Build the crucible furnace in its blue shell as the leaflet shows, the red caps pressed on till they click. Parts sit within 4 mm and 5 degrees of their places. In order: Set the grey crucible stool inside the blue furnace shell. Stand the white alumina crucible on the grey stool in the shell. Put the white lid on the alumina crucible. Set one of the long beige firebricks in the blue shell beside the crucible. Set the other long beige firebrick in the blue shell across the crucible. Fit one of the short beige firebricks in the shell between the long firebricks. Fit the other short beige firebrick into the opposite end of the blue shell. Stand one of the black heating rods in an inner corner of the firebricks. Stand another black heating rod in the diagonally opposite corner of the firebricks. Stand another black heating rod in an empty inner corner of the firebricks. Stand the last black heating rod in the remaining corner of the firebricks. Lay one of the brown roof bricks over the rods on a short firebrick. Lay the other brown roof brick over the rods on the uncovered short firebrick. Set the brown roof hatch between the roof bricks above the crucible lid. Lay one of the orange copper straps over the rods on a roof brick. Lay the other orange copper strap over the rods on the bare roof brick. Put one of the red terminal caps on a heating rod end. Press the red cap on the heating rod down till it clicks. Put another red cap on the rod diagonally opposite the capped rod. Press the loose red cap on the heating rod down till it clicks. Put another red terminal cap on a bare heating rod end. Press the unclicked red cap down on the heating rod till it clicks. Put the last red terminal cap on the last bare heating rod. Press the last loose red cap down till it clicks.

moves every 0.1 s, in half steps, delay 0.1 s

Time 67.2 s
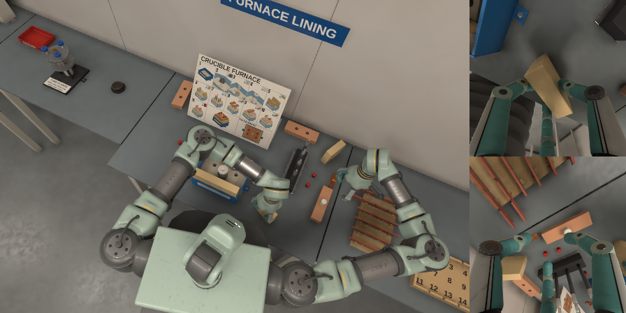C563 R624753345500600500400500491060t500462647i533519647m467519646e640694276 L548773328500600500579500561038t500527648i523485648m477485648e486697356

Lt500484494i491510496m509510497
Lt500483492i491513494m509512495
Lt500482490i492514493m508514493
hold
L499498498
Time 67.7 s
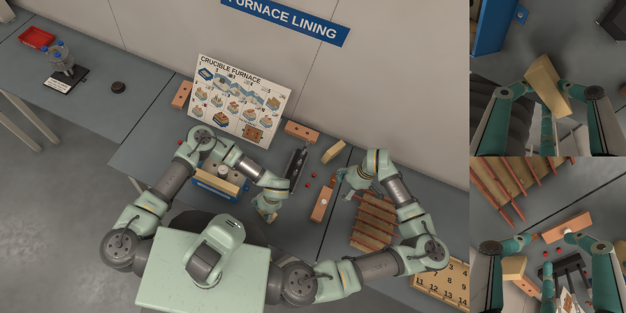C563 R624753345500600500400500491060t500462647i533519647m467519646e640694276 L548773328500600500579500561034t500526647i521486647m480486647e486697357

hold
hold
L497478499502498499500
L497458499502494499500
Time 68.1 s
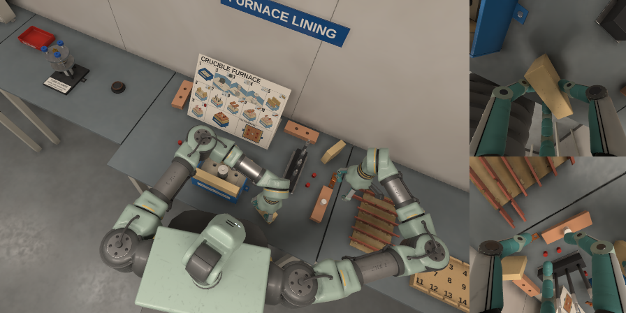C563 R624753345500600500400500491060t500462647i533519647m467519646e640694276 L548773328500600500579500561034t500527646i521487646m480487646e486697356

L497442499500484500500e497472504
Re499498503 L496436500500470500500e495476504
L494436501500460500500
R497496499 L493436503500452500500
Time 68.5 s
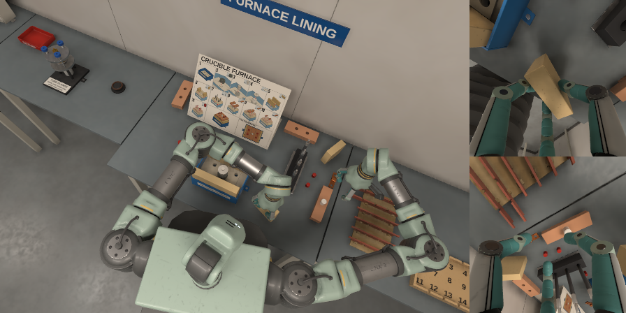C563 R624753344500600500400500491060t500462647i533519647m467519646e640694276 L548765328500600500573500569034t500527646i521487646m480487646e485694357

L492442506500450500500
L490446507500448500500
L489448510500448500500
L489452510500448500500
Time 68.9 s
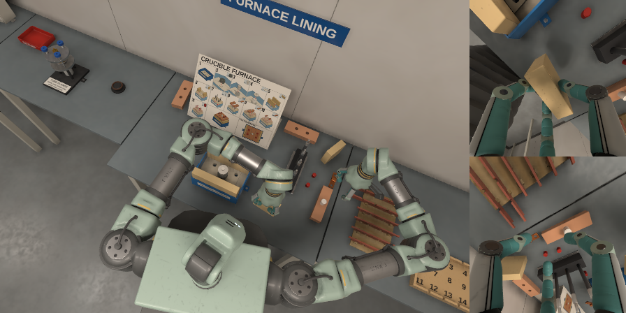C563 R624753345500600500400500491060t500462647i533519647m467519646e640694276 L547756330500600500551500586034t500527646i521487646m480487646e483690358

L486456513500450500500
L485458516500450500500
L484460517500450500500
L483462519500448500500
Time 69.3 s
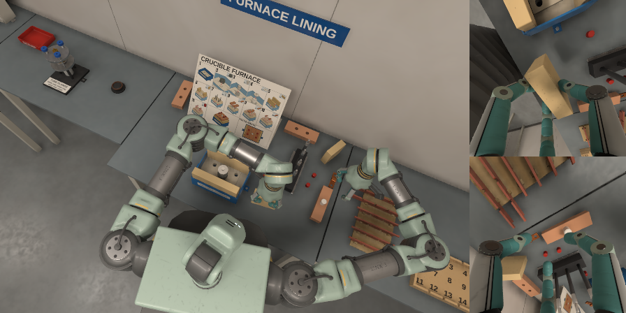C563 R624753345500600500400500491060t500462647i533519647m467519646e640694276 L545750332500600500525500597034t500527646i521487646m480487646e481687359

L481466520500448500500
L480468523500448500500
L478470524500450500500
L477474526500450500500
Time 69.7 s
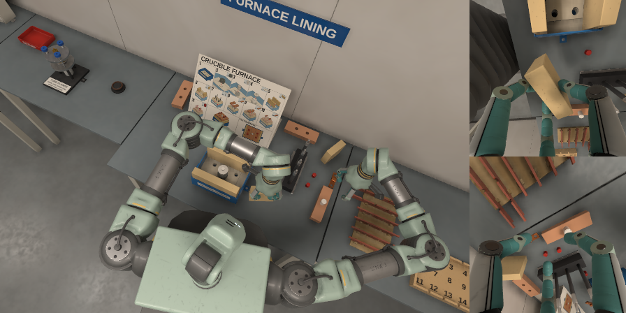C563 R624753345500600500400500491060t500462647i533519647m467519646e640694276 L543745336500600500497500600034t500527646i521487646m480487646e477685360

L475476527500450500500
L474480528500450500500
L473484531501448502500
L473486531501448502500
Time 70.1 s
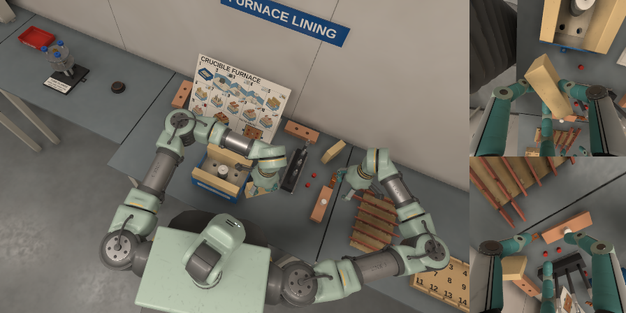C563 R624753345500600500400500491060t500462647i533519647m467519646e640694276 L539742340500600500469500595034t500527646i521487646m480487646e473684362

L473488533500448500500
L472488533502450499500
L472490533502450499500
L470490534500450500500
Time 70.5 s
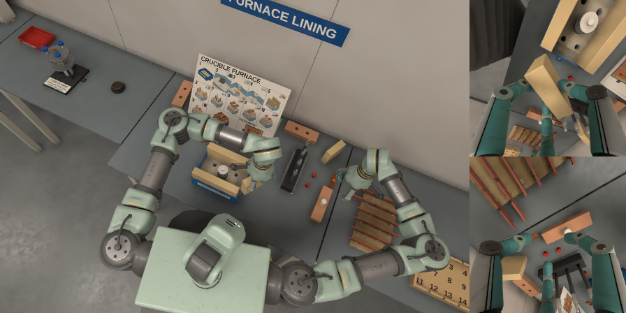C563 R624753345500600500400500491060t500462647i533519647m467519646e640694276 L535740346500600500444500583034t500527646i521487646m480487646e468685363

L469490537500448500500
L468490540500450500500
L469492537500454500500
L470494534500458500500
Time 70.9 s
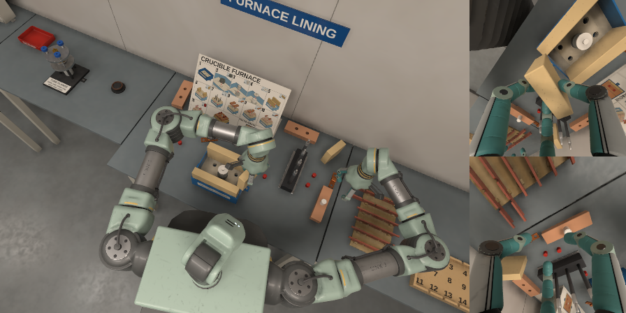C563 R624753345500600500400500491060t500462647i533519647m467519646e640694276 L531739352500600500423500564034t500527646i521487646m480487646e462685365

L474496530500466500500
L476498525500472500500
L481500520500480500500
L485504516500482500500
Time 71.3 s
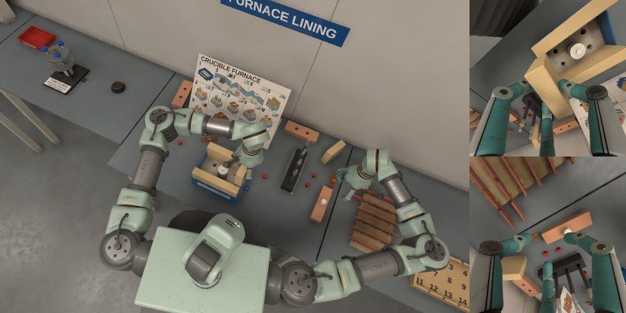C563 R624753345500600500400500491060t500462647i533519647m467519646e640694276 L527739357500600499412500548034t500527646i521487646m480487646e458686366

L489502510
hold
hold
hold
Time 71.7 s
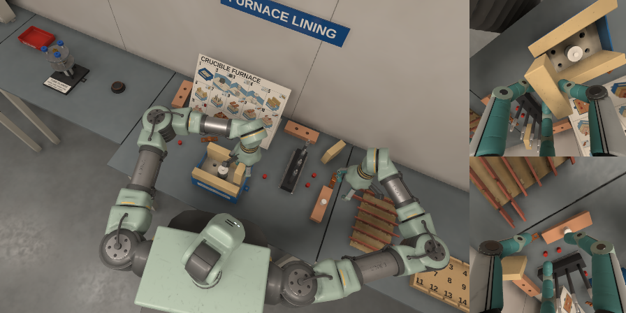C563 R624753345500600500400500491060t500462647i533519647m467519646e640694276 L526740359500600499409500542034t500527646i521487646m480487646e456687366

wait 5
L497502499498500501500
L498508501495500503500
L501512502492500502500
L501514502490500503500
L501514502
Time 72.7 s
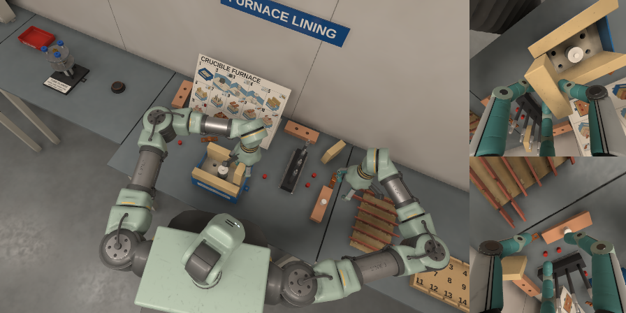C563 R624753345500600500400500491060t500462647i533519647m467519646e640694276 L526741359499600497409500542034t500527646i521487646m480487646e456688366

L499516503e509524500
L500512504e508518498
L500508504
L499504503502500499500
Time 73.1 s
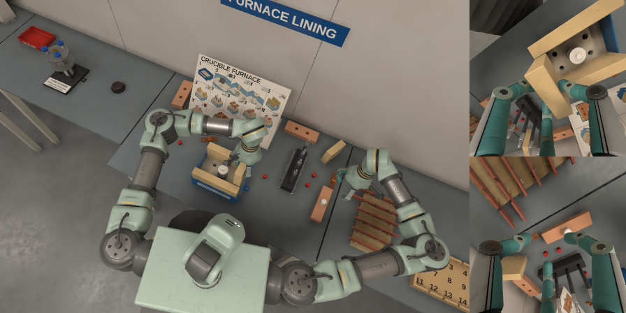C563 R624753345500600500400500491060t500462647i533519647m467519646e640694276 L526744360498600494409501542034t500527646i521487646m480487646e457691366

L498504501
L497506499504500498500
L496506497505500497500
L496506495
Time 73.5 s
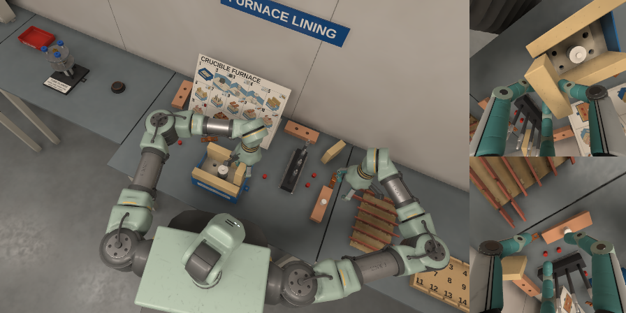C563 R624753345500600500400500491060t500462647i533519647m467519646e640694276 L526746360499600495409501542034t500527646i521487646m480487646e457692366

L497508493505498497500
L497514493505498497500
L496524491505500497500
L494536492505500497500
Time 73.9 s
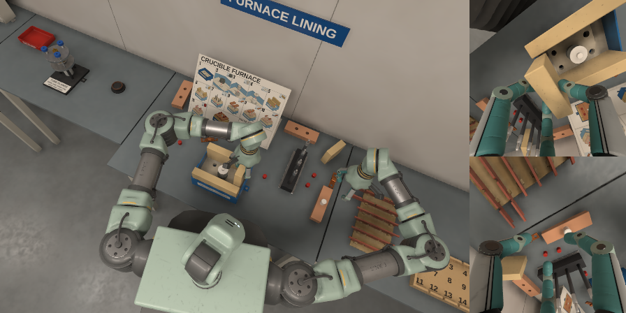C563 R624753345500600500400500491060t500462647i533519647m467519646e640694276 L526748360500600497409501542034t500527646i520487646m480487646e456694366

L494546492505500497500
L495554494
L497556495501500497500
L501552497
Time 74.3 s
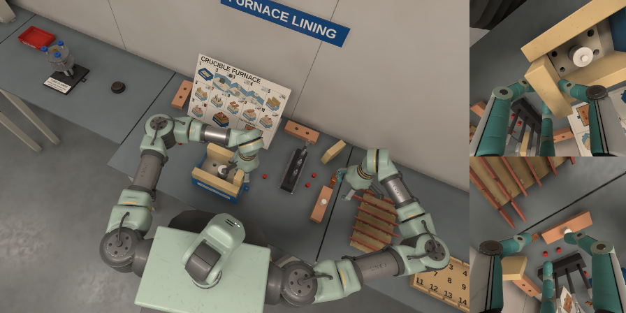C563 R624753345500600500400500491060t500462647i533519647m467519646e640694276 L526755359501600500409501542034t500527646i520487646m480487646e455699366

L503546496498500496500
L501536497
L500528496
L498522496
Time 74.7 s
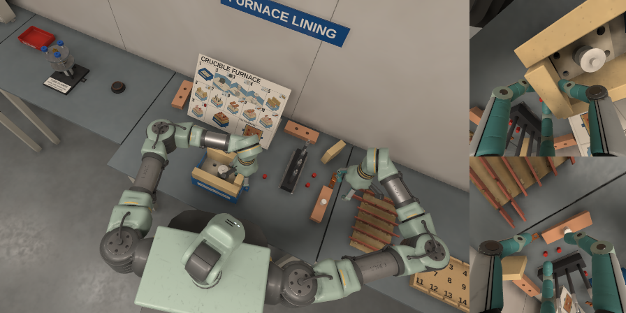C563 R624753345500600500400500491060t500462647i533519647m467519646e640694276 L526763359503600500409502542034t500527646i520487646m480487646e455705365

L498520496
hold
L497506499
hold
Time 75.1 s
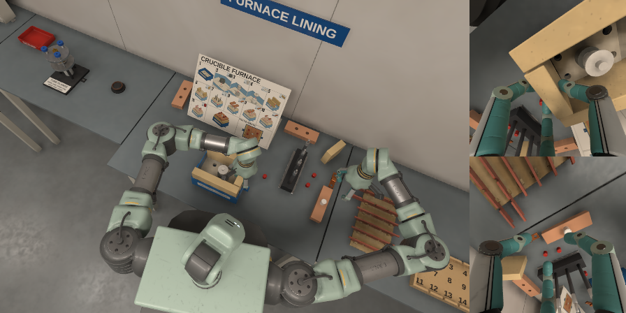C563 R624753345500600500400500491060t500462647i533519647m467519646e640694276 L526767359503600500409503542034t500527646i520487646m480487646e455708365

hold
hold
R499492516500506500500 Lt500499500i500501500m499501500
R499486536500512500500 L499498498t500499500i499500500m501500500
R501488562503524501500 Lt500501500i501499500m499499500
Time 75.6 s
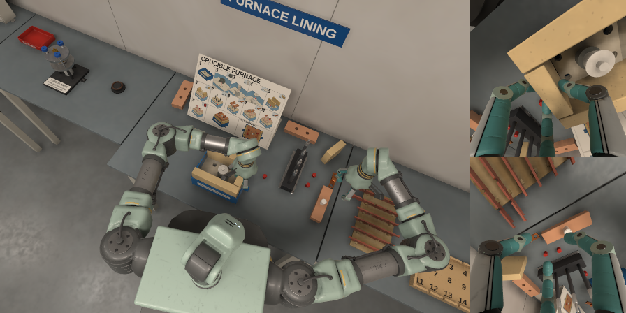C563 R624753345500600500400500492060t500462647i533519647m467519646e640694276 L526767359503600500409503542035t500528646i521487646m480486646e455708365

R502496579503534501500 L497496499t500502500i502499500m498499500
R504504587503542501500 L497478499t500503500i504499500m496499500
R504510587503544501500 L494456501t500508500i509497500m490496500
R502512583504546500500 L476436509t500515500i516493500m484493500
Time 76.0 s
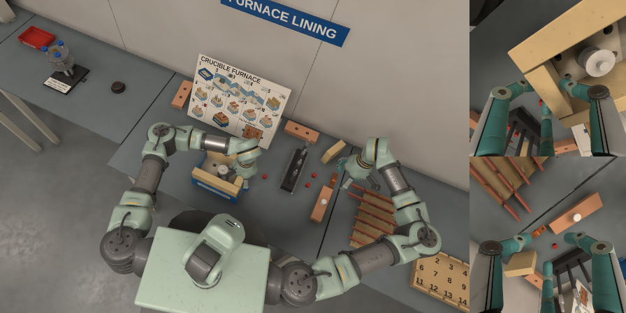C563 R625752356499600501400499507060t500462647i533519647m467519646e637694286 L527767359503600500409503542040t500530647i523485646m478485647e455708365

R502512579504546500500 L452428521t500522500i521489500m479490500
R500512575504548498500 L421438540t500518500i519490500m481491500
R500512573504548498500 L397454554
R500514575504548498500 L380472564i506497500
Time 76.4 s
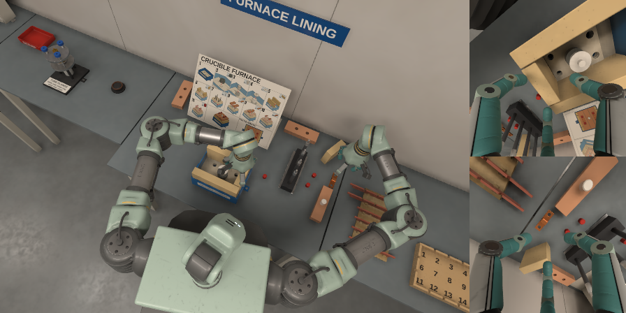C563 R626754370499600503405498532060t500462647i533519647m467519646e632696297 L521757362503600500409503542083t500551647i542475647m458476647e449701366

R501514577504548498500 L374484565
R502516579504548500500 L372490566501500502500
R502518579504546498500 L372494566
R503520581504544498500 L373496567
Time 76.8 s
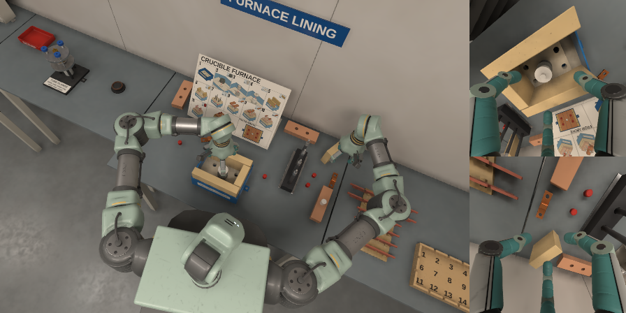C563 R627757382500600504417498556060t500462647i533519647m467519646e625698309 L502754372503600500409503542094t500555647i548472647m452473647e430697366

R502522579504542498500 L371498568501500502500
R501522568504534498500 L371498568
R499522554504526498500 L370498567501500502500
R499516531503516496500 L371498568501500502500
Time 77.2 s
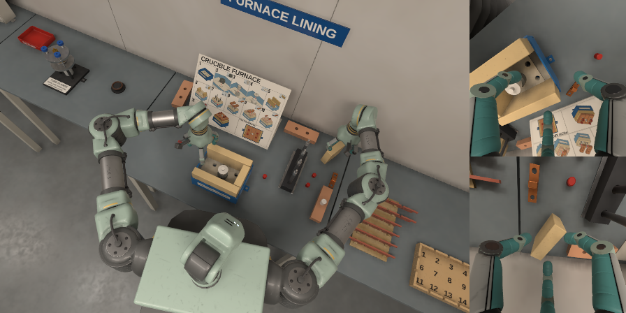C563 R628761395501600505433497574060t500462647i533519647m467519646e612700322 L482754383502600500409502542094t500555647i548472647m452473647e413695362

L372498566
L372500566501500502500
L374504565
L374512567502500504500
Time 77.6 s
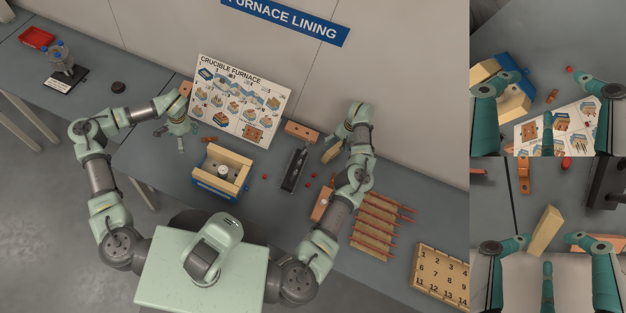C563 R628763400503600506438497578060t500462647i533519647m467519646e605701328 L462754395502600500409502542094t500555647i548472647m452473647e401693356

L376522566
L387540561
L402554551
L430562535
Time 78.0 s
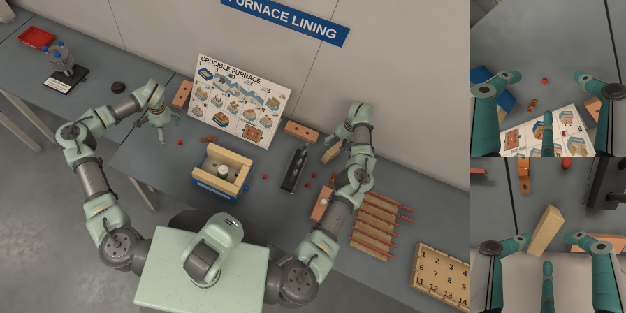C563 R628763400503600506438497578060t500462647i533519647m467519646e605701328 L442757406501600500409501542094t500555647i548472647m452473647e395693352

L458556520
L481538507
hold
hold
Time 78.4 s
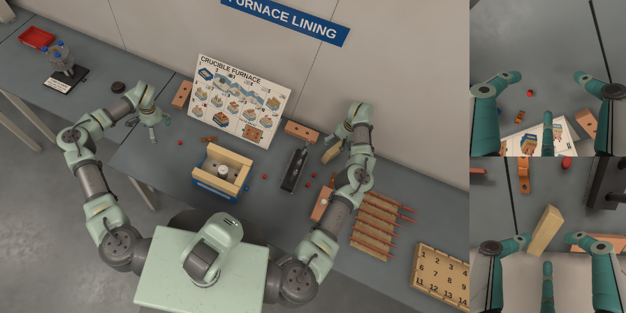C563 R628763400503600506438497578060t500462647i533519647m467519646e605701328 L433766410500600500409500542094t500555647i548472647m452473647e394698352

hold
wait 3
R496496491 L503498496
hold
hold
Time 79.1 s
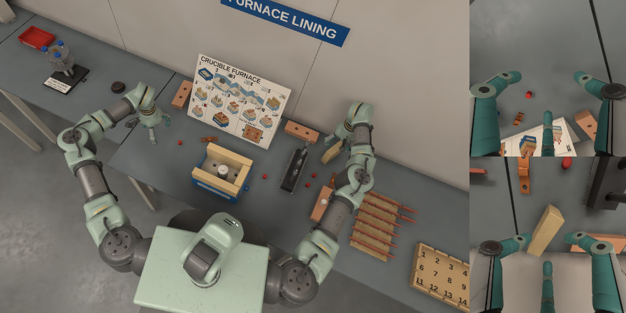C563 R628763400503600506438497578060t500462647i533519647m467519646e605701328 L433767410500600501409500542094t500555647i548472647m452473647e393699351

R498498492 L501496497
hold
hold
hold
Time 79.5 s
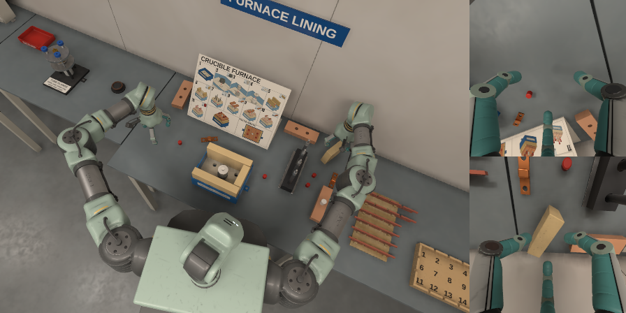C563 R628763399503600506438497578060t500462647i533519647m467519646e606701327 L433767410500600501409500542094t500555647i548472647m452473647e394699352

R499510494
R498526492
R498540492500498500500
R499544494
R497540495
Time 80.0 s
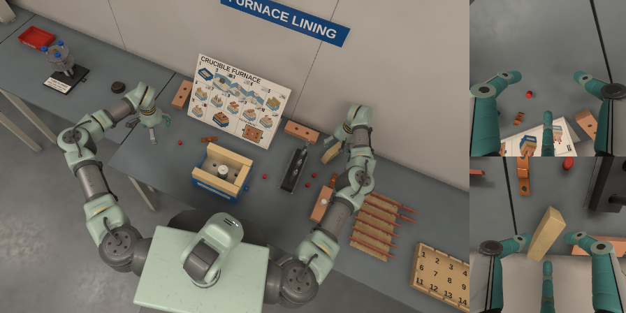C563 R628767399503600506438497578060t500462647i533519647m467519646e606703327 L433767410500600501409500542094t500555647i548472647m452473647e394699352

R497532495
R497518495
hold
hold
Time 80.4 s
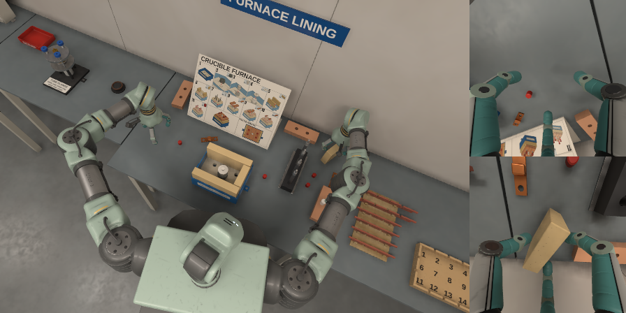C563 R628773399503600506437497578060t500462647i533519647m467519646e604706328 L433767410500600501409500542094t500555647i548472647m452473647e394699352

hold
hold
Rt500513500i488493500m512493500
hold
hold
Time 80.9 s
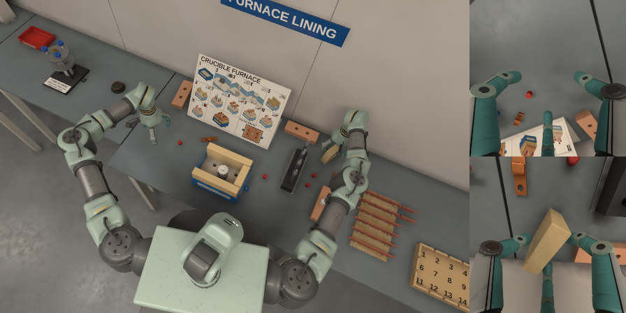C563 R628773399503600506437497578056t500465647i531518647m469518646e604706329 L433767410500600501409500542094t500555647i548472647m452473647e394699352

Rt500506500m505497500
Rt500509499i494495499m506495500
Rt500512498i492493498m508493499
Rt500514496i491491497m509491497
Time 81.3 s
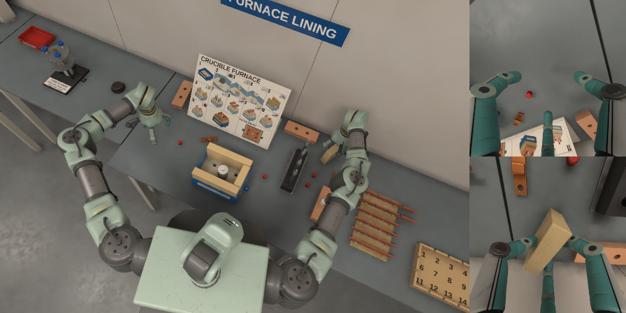C563 R628773399503600506437497578039t500473648i523515647m477515648e604706329 L433767410500600501409500542094t500555647i548472647m452473647e394699352

Rt500515494i490488495m509489495
Rt500516492i491487494m509487493
Rt500517490i491485493m508486492
hold
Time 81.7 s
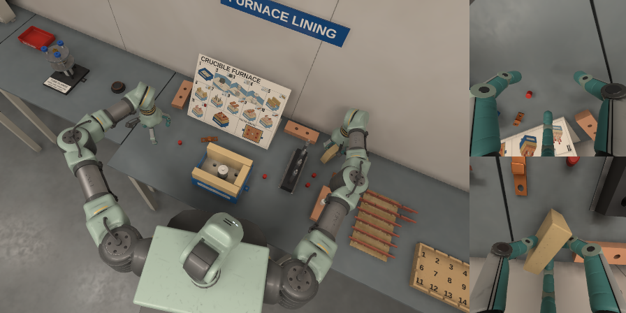C563 R628773399503600506437497578035t500474648i521514647m479514647e604706329 L433767410500600501409500542094t500555647i548472647m452473647e394699352

hold
hold
hold
hold
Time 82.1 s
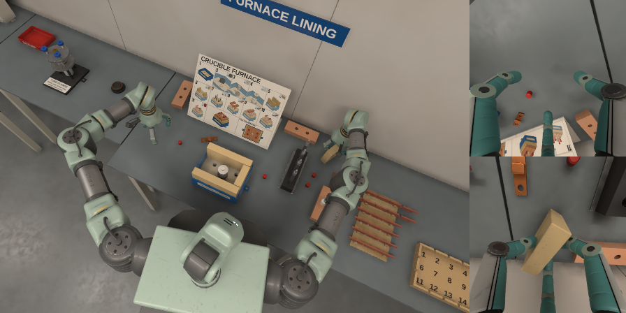C563 R628773399503600506437497578034t500472646i520513646m480512645e604706329 L433767410500600501409500542094t500555647i548472647m452473647e394699352

hold
hold
R497494493
hold
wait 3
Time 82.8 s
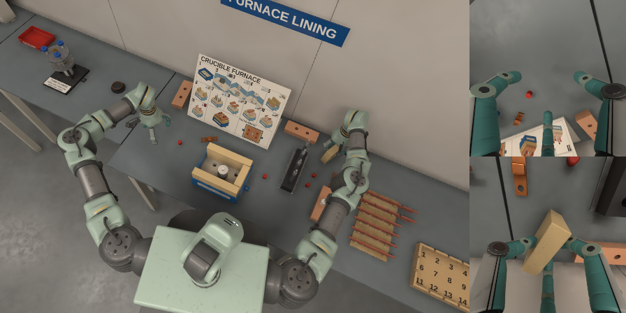C563 R628773399503600506437497578034t500472646i520513646m480512645e604706328 L433767410500600501409500542094t500555647i548472647m452473647e394699351

R497476495
R497454495
R495422494500498500500
R490396494500496500500
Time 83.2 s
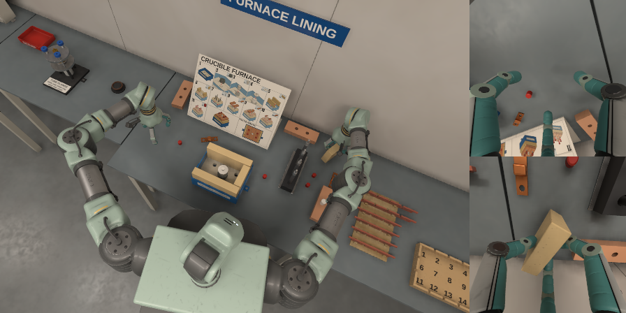C563 R628770399503600506437497578034t500472646i520513646m480512645e605705328 L433767410500600501409500542094t500555647i548472647m452473647e394699352

R483374493500494500500
R473364491500494500500
R461362488500492500500
R447366486500492500500
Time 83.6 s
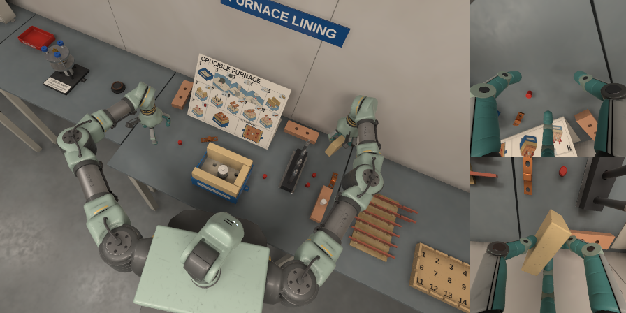C563 R626751399503600506435497576034t500472646i520513646m480512645e609696326 L433767410500600501409500542094t500555647i548472647m452473647e394699351

R429376485500490500500
R412390482498490501500
R393410480498488501500
R378430476498488501500
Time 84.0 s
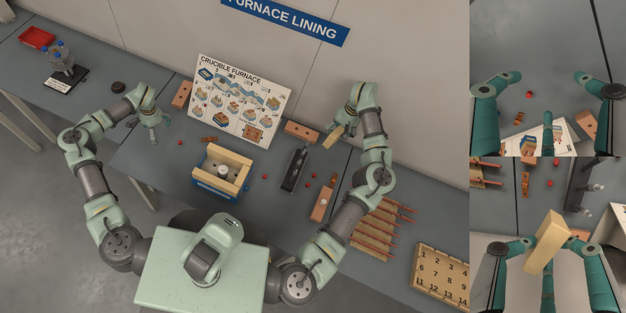C563 R614732397503600506431497572034t500472646i520513646m480512645e612685323 L433767410500600501409500542094t500555647i548472647m452473647e394699351

R368454474500488500500
R364470474500488500500
R361484473500488500500
R359492474498488501500
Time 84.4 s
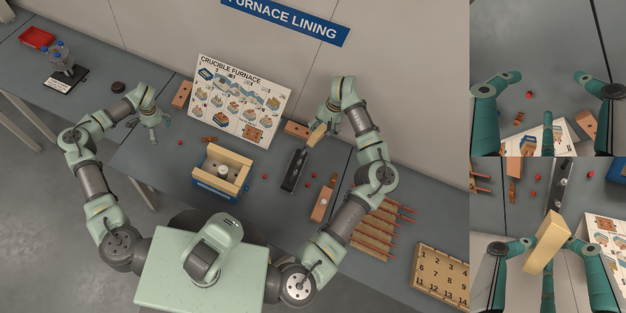C563 R594725394503600506427498568034t500472646i520513646m480512645e611680323 L433767410500600501409500542094t500555647i548472647m452473647e394699352

R357496475498488501500
R357498475498488501500
R357496475500488500500
R359496474500488500500
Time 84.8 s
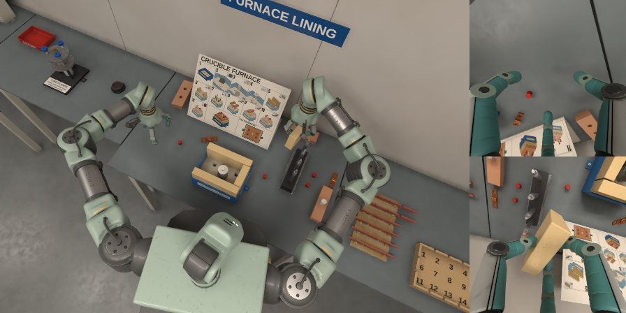C563 R571725390503600506422498563034t500472646i520513646m480512645e607681327 L433767410500600501409500542094t500555647i548472647m452473647e394699352

R359496474500488500500
R361496473500488500500e427512546
R359496474500486500500
R360496476500486500500
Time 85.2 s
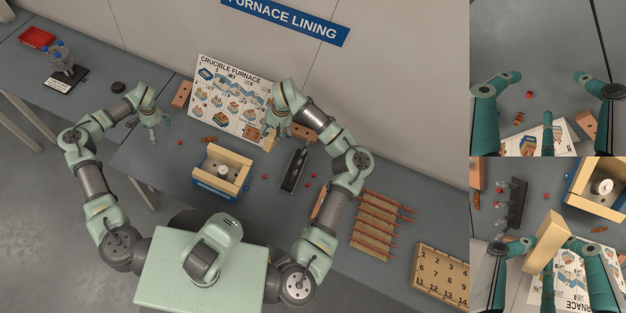C563 R549725387503600506418499557034t500472646i520513646m480512645e597681333 L433767410500600501409500542094t500555647i548472647m452473647e394699352

R360496476498488501500
R362496475498488501500
R361498473498490501500
R361500473500490500500
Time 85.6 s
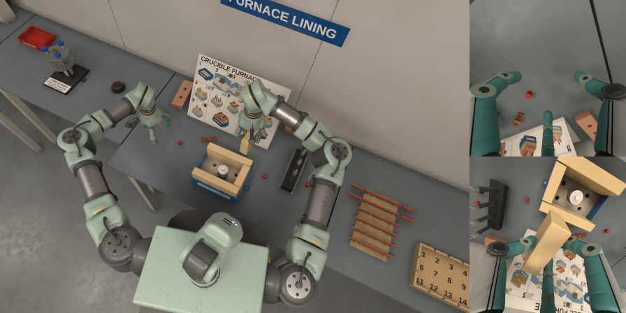C563 R526725384503600506414499552034t500472646i520513646m480512645e583682340 L433767410500600501409500542094t500555647i548472647m452473647e394699352

R361506473501490502500
R364512474501490502500
R369524476501490502500
R376536477500492500500
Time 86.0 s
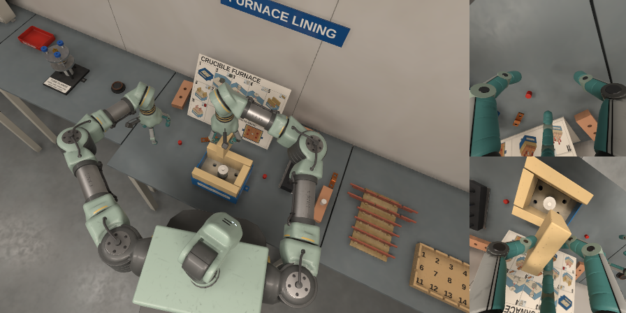C563 R504727380502600505412499547034t500472646i520513646m480512645e566682345 L433767410500600501409500542094t500555647i548472647m452473647e394699352

R400550481500492500500
R426556484500494500500
R455556490
R477546493
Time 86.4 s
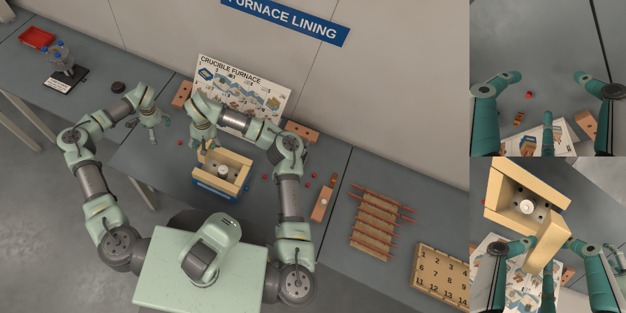C563 R487735378502600505410500543034t500472646i520513646m480512645e551687347 L433767410500600501409500542094t500555647i548472647m452473647e394699352

R491530495
R498514496
R500502496500498500500
hold
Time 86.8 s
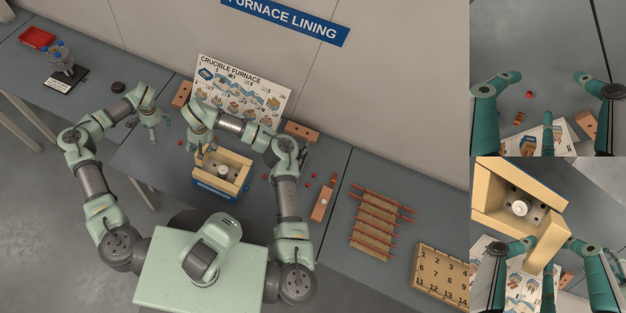C563 R485740377502600505410499543034t500472646i520513646m480512645e549692347 L433767410500600501409500542094t500555647i548472647m452473647e394699352

hold
R503496496
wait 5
R504496498
R506498499
hold
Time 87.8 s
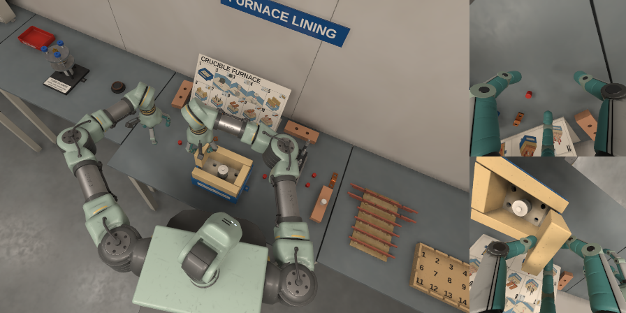C563 R485740377502600505409500542034t500472646i520513646m480512645e549692347 L433767410500600501409500542094t500555647i548472647m452473647e394699352

hold
hold
R501496497502500499500
R501502497504500498500
R500510496507498497500
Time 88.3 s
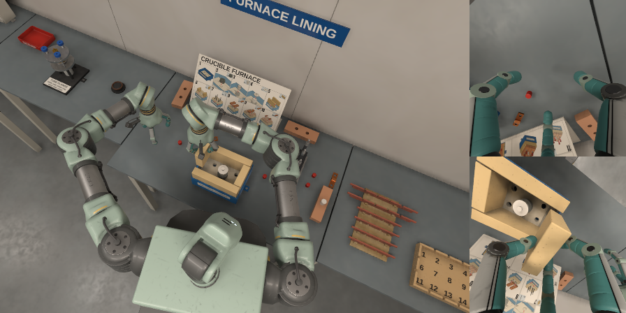C563 R486741378502600506409500542034t500472646i520513646m480512645e549692347 L433767410500600501409500542094t500555647i548472647m452473647e394699352

R502516495507498497500
R502520495507498497500
R501518493
R501516493
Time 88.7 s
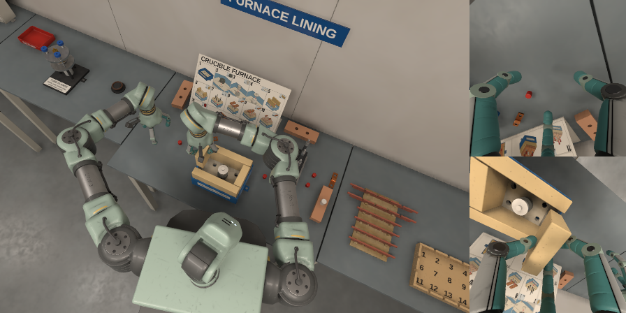C563 R486743377504599509409500541034t500472646i520513646m480512645e549693347 L433767410500600501409500542094t500555647i548472647m452473647e394699352

R500510491
R498506492
R499504494498500501500
R501506497496500502500
